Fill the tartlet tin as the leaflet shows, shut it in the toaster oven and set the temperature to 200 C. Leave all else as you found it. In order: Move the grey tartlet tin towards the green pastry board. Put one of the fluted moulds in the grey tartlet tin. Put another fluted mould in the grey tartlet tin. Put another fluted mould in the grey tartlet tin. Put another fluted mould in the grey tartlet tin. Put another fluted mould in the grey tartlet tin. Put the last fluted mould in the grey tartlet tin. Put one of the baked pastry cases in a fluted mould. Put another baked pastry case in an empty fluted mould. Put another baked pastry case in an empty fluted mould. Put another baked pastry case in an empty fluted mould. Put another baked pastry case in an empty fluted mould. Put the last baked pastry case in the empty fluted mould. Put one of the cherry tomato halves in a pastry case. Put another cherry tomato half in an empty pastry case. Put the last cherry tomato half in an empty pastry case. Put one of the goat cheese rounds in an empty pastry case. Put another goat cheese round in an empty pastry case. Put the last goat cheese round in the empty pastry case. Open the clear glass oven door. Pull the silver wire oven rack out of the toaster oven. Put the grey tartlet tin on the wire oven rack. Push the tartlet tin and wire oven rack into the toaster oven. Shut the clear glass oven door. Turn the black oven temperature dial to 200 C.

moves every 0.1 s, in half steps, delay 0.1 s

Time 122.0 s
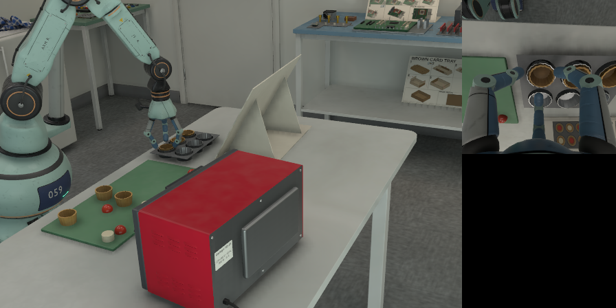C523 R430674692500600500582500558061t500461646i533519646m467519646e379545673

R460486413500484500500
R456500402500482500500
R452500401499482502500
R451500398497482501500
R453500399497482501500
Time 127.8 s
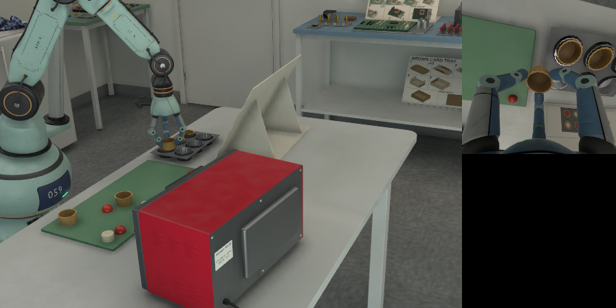C523 R441670687499600500577501564042t500471646i525514646m474515646e382547671

R558502586501512498500
R556502585503512499500
R556502585503510499500
R555504583501508498500
R549506572
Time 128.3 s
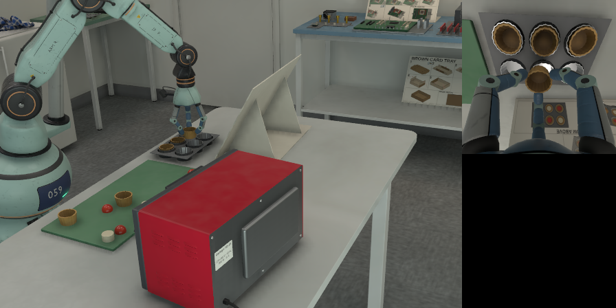C523 R455671708500600500582501557043t500471646i525514646m474514646e393556683

R539506557503502499500
R524504536
R510502517m506498498
R504502506
hold
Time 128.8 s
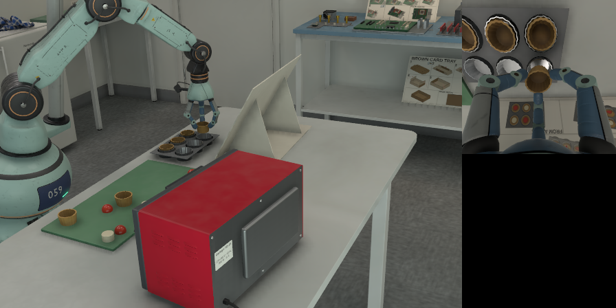C523 R463672720500600500583500555042t500471646i525513646m474514645e398562688

hold
hold
R500518500
R500536500
R502540501
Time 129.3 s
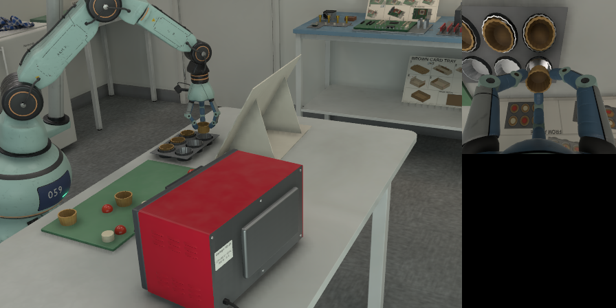C523 R463675720500600500583500555042t500471646i526513646m475514645e399563688

R500532500t500504499i496498499m504497499
R500518500t500501500i499499500m501499500
Rt500499500i501501500m499501500
Rt500497500i503502500m497502500
Rt500496500i504502500m496502500
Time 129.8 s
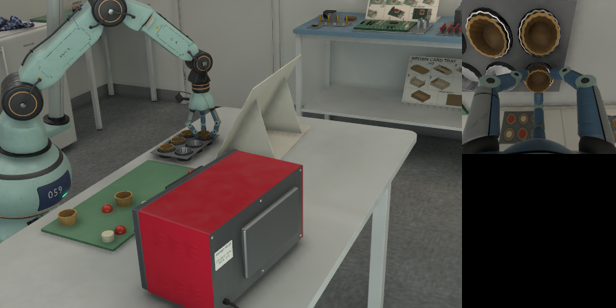C523 R463680720500600500583500555044t500470646i526514646m473515646e401565689

hold
Rt500497500i502502500
Rt500498500i502502500m499501500
Rt500498500
Rm499501501
Rm499501501
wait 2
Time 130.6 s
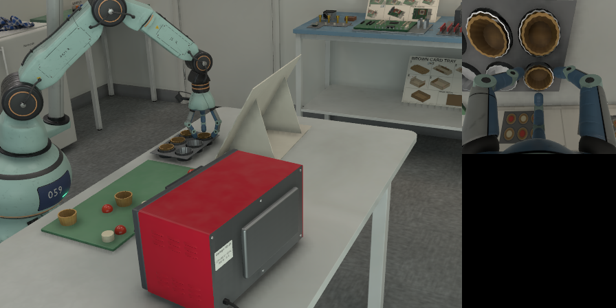C523 R463680720500600500583500555055t500464646i531517646m469518647e401565689

R494472489t500496500i503503501m497502500
R486450471500502500500
R472460441500506500500
R461486415499510502500
R456498400499510502500
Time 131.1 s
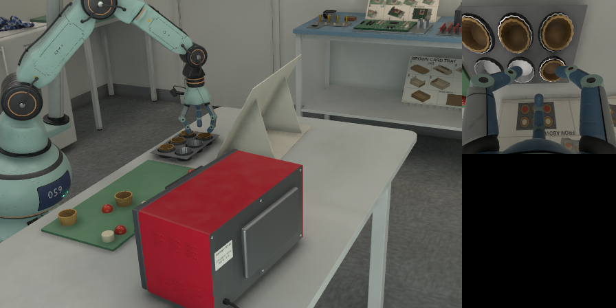C523 R456673705500600501586500551063t500461646i534520647m466519647e394557681

R453500397500510500500
R452500401498510499500
R453500399497510501500
R454500399499510502500
R454500399499510502500
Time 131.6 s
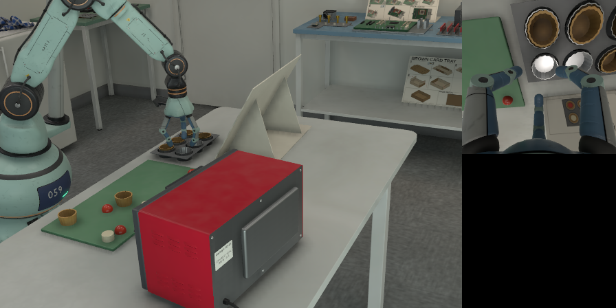C523 R444673677500600501591499542063t500461646i534520647m466519647e384549669

R454500401497510501500
R454500401497510501500
R456498402497510501500
R453500399499510502500
R454500401500510500500
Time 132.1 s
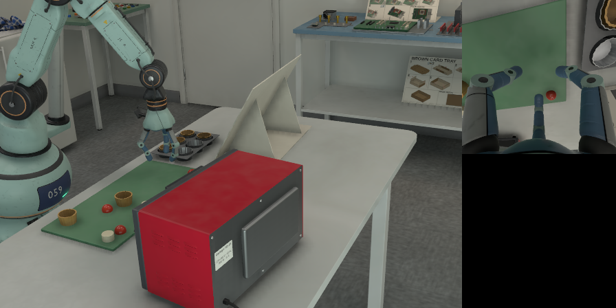C523 R431673650500600501594500534063t500461646i534520647m466519647e376544660

R454500399498510499500
R454500399497510501500
R456500402497510501500
R456502402497508501500
R456506402497508501500
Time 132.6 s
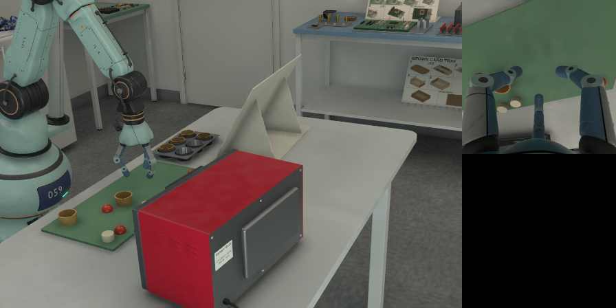C523 R418673623501600501597499525063t500461646i534520647m466519647e371543652

R460510413
R468510429
R482506458
R493504480
R497502492
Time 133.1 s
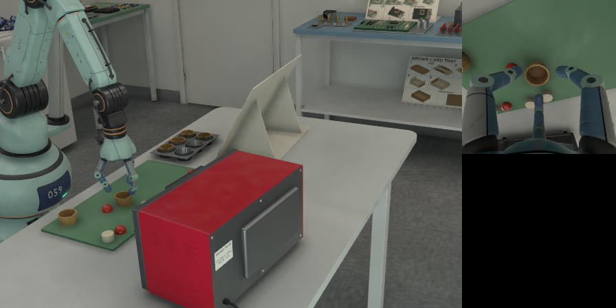C523 R412675609500600500597500524063t500461646i534520647m466519647e371545646

R499502497
hold
hold
hold
R500512500
R500526500
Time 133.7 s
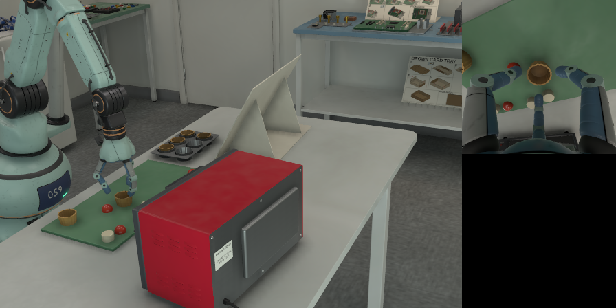C523 R412676609500600500597500524063t500461646i534520647m466519647e371545645

R500526500
R501520498500502500500
R500512500
hold
hold
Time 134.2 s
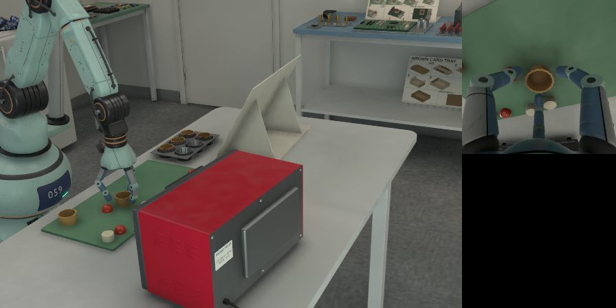C523 R412681609500600500597500523063t500461646i534520647m466519647e374548643

Rt500505500i494496500m505497500
Rt500511500i489493500m511494500
Rt500511500i489493500
Rt500511501i490494500m511494500
Rt500501500i498499499m502499499
Rt500503498i494496497m506497497
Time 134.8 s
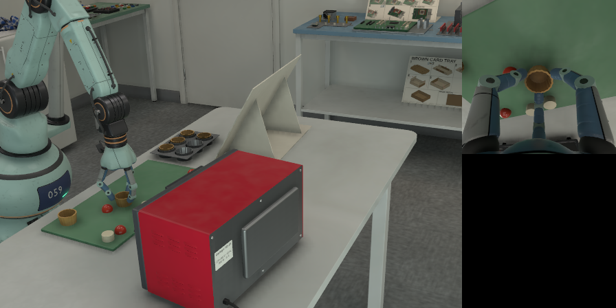C523 R412681609500600500597500523044t500470648i526515648m474515648e374548643

Rt500506496i490494495m509495495
hold
Rt500506498i491496497m508496497
hold
Rm507496498
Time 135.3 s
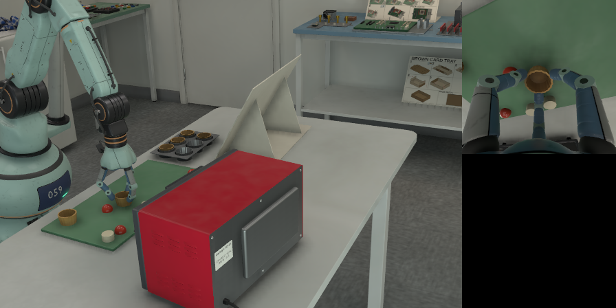C523 R412681609500600500597500523042t500470646i524514647m475514646e374548643

R500494500i492495497
R501468503
R504444510500498500500
R518450542500494500500
R535472574500492500500
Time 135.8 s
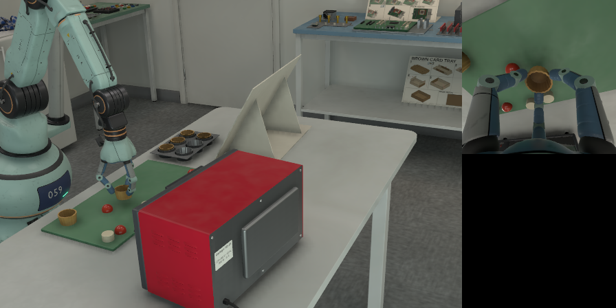C523 R413673611500600500597500524041t500470646i524514646m475514646e369543649

R543490591502490501500
R545498596502488501500
R546500599500488500500
R547500601501488498500
R546500599503488499500
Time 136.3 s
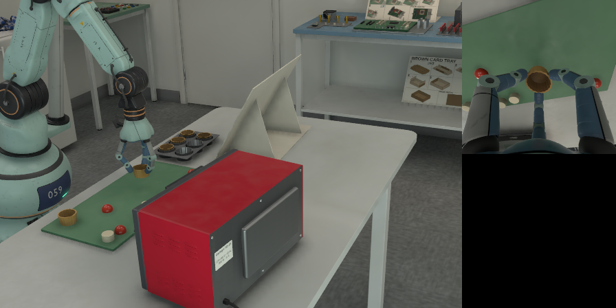C523 R425670637500600499594501534041t500470646i523513646m475514646e371542657

R546500599503488499500
R544500598503488499500
R546500601502488501500i494496498m506495498
R548502599502488501500
R548502599503488499500
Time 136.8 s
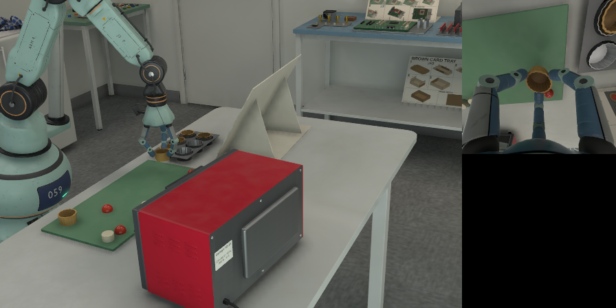C523 R437670664499600499590501545040t500470646i523513646m475514646e378545664

R546500599503488499500
R546500601503490499500
R546502601503490499500
R543504595503492499500
R538506582501494498500
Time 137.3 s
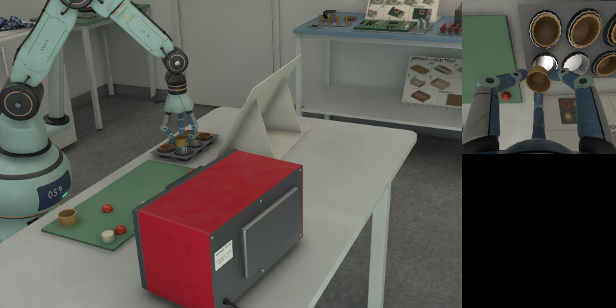C523 R451671694500600500584500554040t500470646i523513646m475513646e388551675

R532508569
R520506541t500506498i495496498
R508504516502500501500
R501500507
R501500503
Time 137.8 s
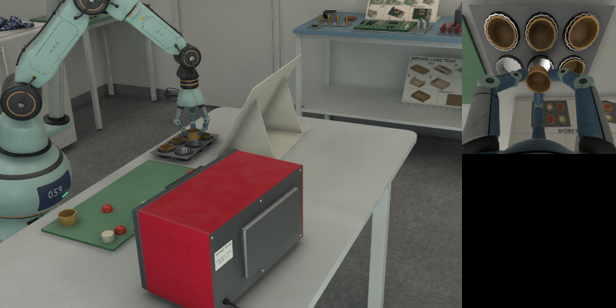C523 R455672704499600500584501555040t500470646i523512646m475513646e392555680

R502500501
hold
hold
R500518500
R500536500
R500540500
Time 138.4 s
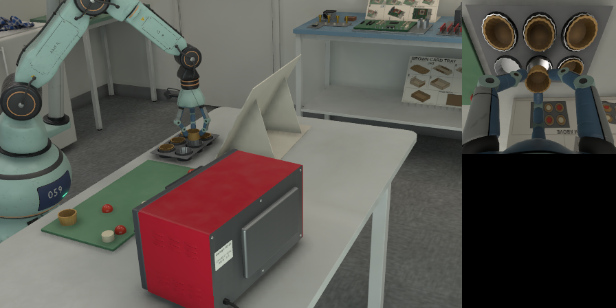C523 R456676704500600500584500555040t500471646i524512646m475513646e394557680

R500532500t500504499i496498499m505497498
R498518499t500501500i499499500m502499500
R500506500t500499500i501501500m499501500
Rt500497500i503501500m497502500
Rt500495500i504502500m496503500
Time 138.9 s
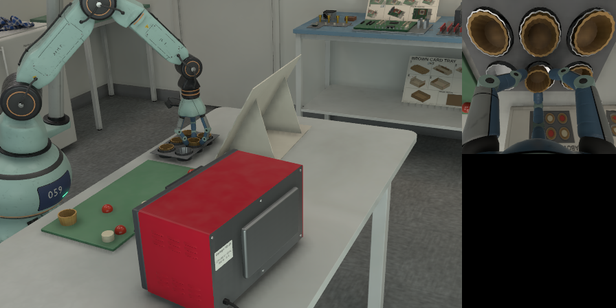C523 R456680704500600500584500555043t500469646i525513646m474514646e396559681

hold
Rt500499500i503502500
hold
Ri502502500m499500500
hold
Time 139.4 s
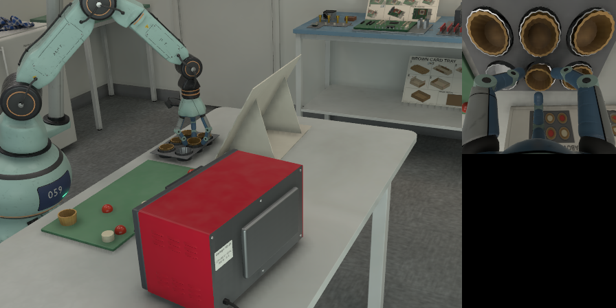C523 R456680704500600500584500555051t500466646i528515646m470516646e396559681

Rt500499500i502502500m499501500
hold
Rt500498500m499502500
Ri501501500
hold
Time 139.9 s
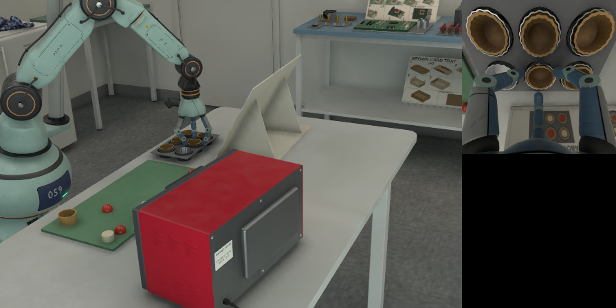C523 R456680704500600500584500555054t500465646i531517646m469517647e396559681

R497492497t500496500i504502500m497502500
R492468488i503502500
R481452473
R464468444
R449490419
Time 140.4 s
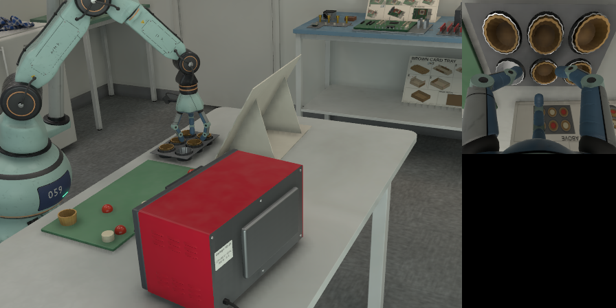C523 R452673700500600500583500555062t500461646i534519646m466519647e390553676

R444498410
R442498409
R441500411
R441500411
R442500409
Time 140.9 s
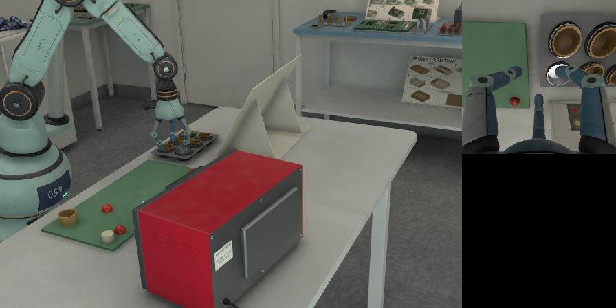C523 R435673673500600501584500555062t500461646i534519646m466519647e378545666

R442500409
R443500412
R442500409
R443500412
R442500409
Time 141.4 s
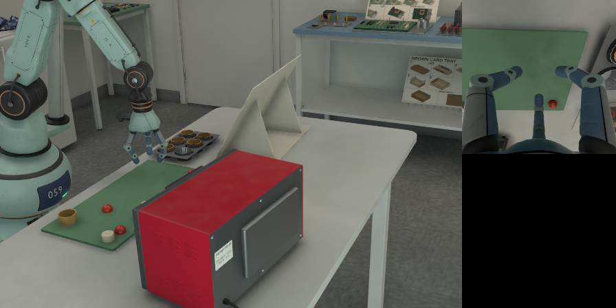C523 R421673651500600501583499555062t500461646i534519646m466519647e368541659

R442500409497500501500
R444500410
R444500410
R442500409
R440500409
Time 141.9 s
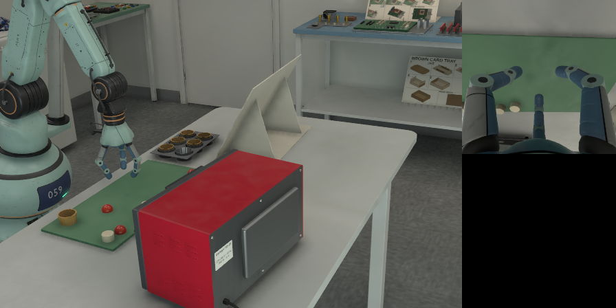C523 R403673624501600501584499555062t500461646i534519646m466519647e363539654

R441500411
R442502409
R443502408
R444504410
R444506415
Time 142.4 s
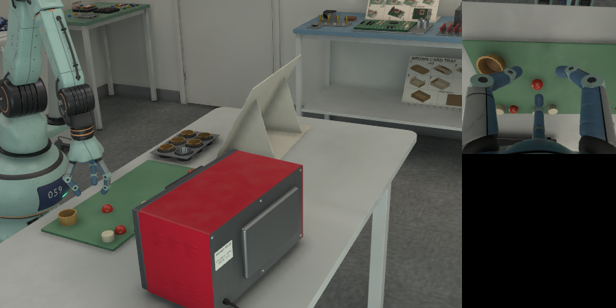C523 R387673599501600501583499555062t500461646i534519646m466519647e361541645

R453510425
R464510440
R479508466
R491504485
R499502493
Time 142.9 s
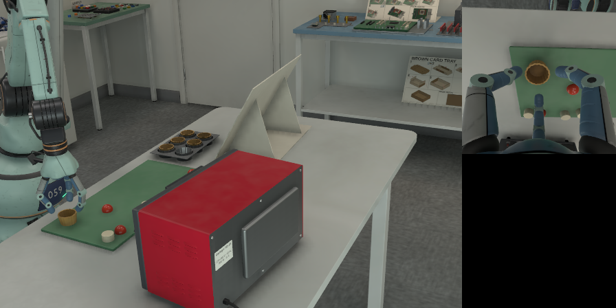C523 R379675586500600501583499555062t500461646i534519646m466519647e361544637

R500500496
hold
hold
R499512502
R501526503
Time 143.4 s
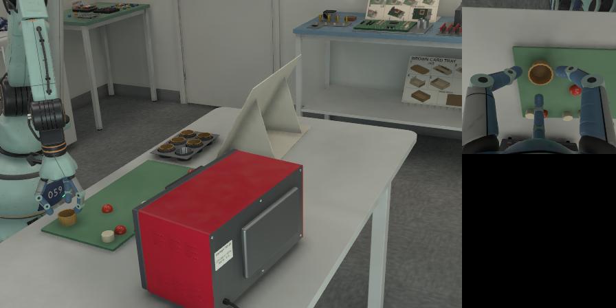C523 R379675586500600500583500555062t500461646i534519646m466519647e361545636

R502526501
R502520501
R499512502
hold
R500500500
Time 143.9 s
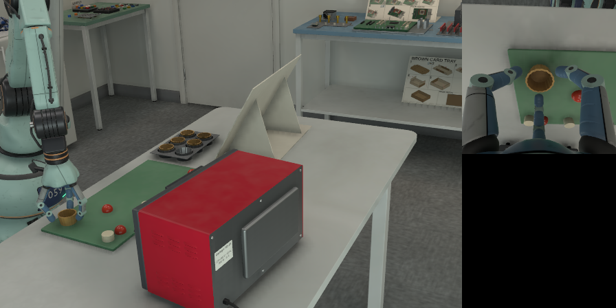C523 R379681586500600500584500555062t500461646i534519646m466519647e363547633

Rt500505500i495497500m505497500
Rt500511500i490494500m510494500
Ri490494500m510494500
Rt500511500i490494500m510494500
Rt500499500i499499499m502499499
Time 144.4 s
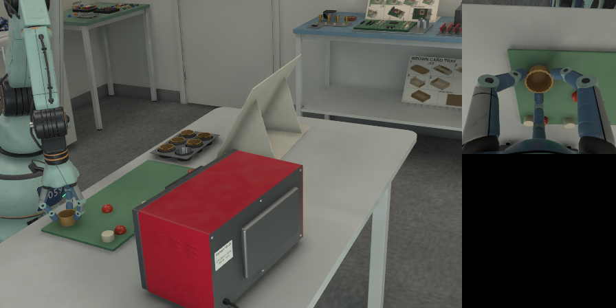C523 R379681586500600500584500555044t500470647i526515647m474515648e363547633

Rt500503498i495497497m506497497
Rt500505497i492496496m508495496
Rt500506498m507496497
Ri493497498
hold
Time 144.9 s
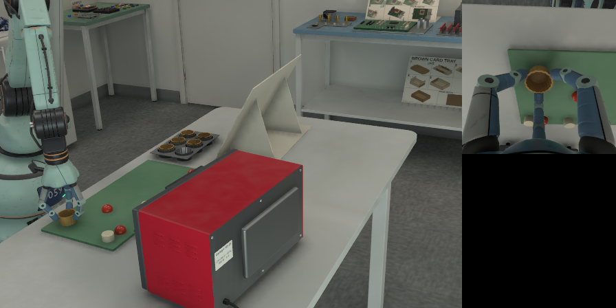C523 R379681586500600500584500555043t500470646i525515646m475514646e363547633

Ri494496498
R500496500
R501470503
R505444509
R524450536
R543470563
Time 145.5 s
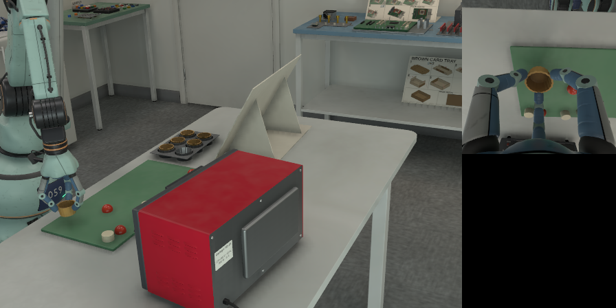C523 R382672592500600500584500555042t500470646i525515646m475514646e360542641

R555486578
R558496586
R559500589
R561500589
R560500587i495495499
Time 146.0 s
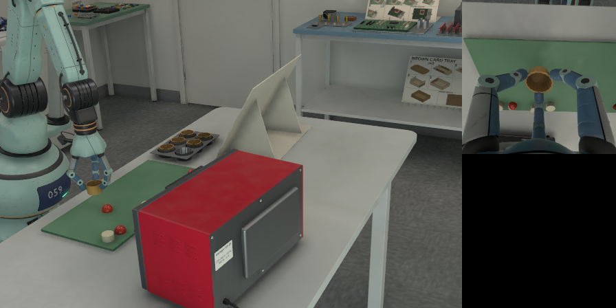C523 R397670613499600499583501555042t500470646i525514646m476514646e361539652

R560500587
R560500587
R561502589
R560502587
R560500587
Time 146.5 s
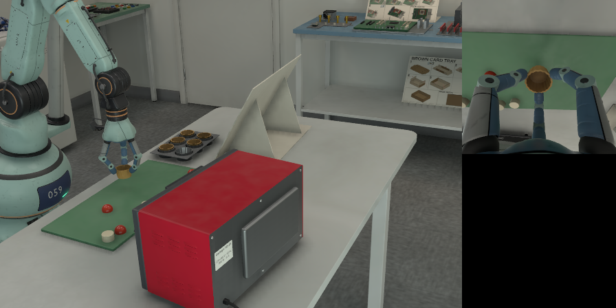C523 R414670639499600499584501555042t500470646i526513646m475514646e364539657

R561500589
R561500589i494497498m504497499
R559502589
R561502589
R561502589
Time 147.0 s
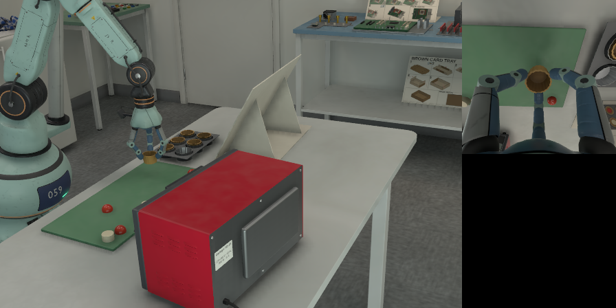C523 R429670661499600499584501555042t500470646i525513646m475514646e372542662

R561500589
R560502587
R558506586
R550508574
R541506560
